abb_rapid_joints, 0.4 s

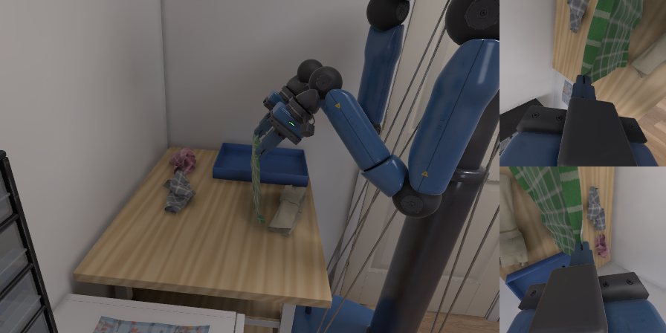R joints -25 -9 142 -13 -99 -71, 425 -111 240, 58 2 -81, 81 -1 58, 2. L joints -35 -4 140 -19 -103 -65, 425 61 253, 59 -3 -81, -81 0 -59, 2. Torso joints 781. Base. Camera 480 828 583, -3 -90 -44, -100 0 6
T_ROB_R: MoveAbsJ [-24.7,-9.1,142.3,-13.0,-99.2,-71.4], vmax, fine, tool0;
T_ROB_R: g_MoveTo 2.3;
T_ROB_L: MoveAbsJ [-34.7,-4.1,139.9,-18.6,-102.9,-65.3], vmax, fine, tool0;
T_ROB_L: g_MoveTo 2.3;
Set_torso [781.2];
Set_base [0.0,0.0,0.0];

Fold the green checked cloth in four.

T_ROB_R: MoveAbsJ [-24.7,-9.8,141.3,-13.1,-97.6,-71.0], vmax, fine, tool0;
T_ROB_R: g_MoveTo 3.6;
T_ROB_L: MoveAbsJ [-34.8,-4.8,139.1,-18.7,-101.6,-64.7], vmax, fine, tool0;
T_ROB_L: g_MoveTo 3.7;
Set_torso [797.8];
Set_base [-0.1,0.0,0.0];
